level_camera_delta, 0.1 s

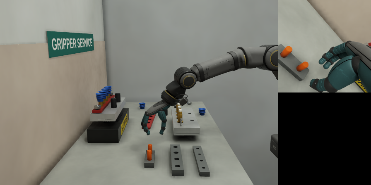R 45 321 899, -1 100 0, -100 -1 9, 33, tips 13 16 105, 20 61 105, 5 62 105. Base. Camera 413, -1 20 98, 100 3 0

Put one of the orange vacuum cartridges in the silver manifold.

R490516484500500499501t500501500i500502500m500501500 B500500500
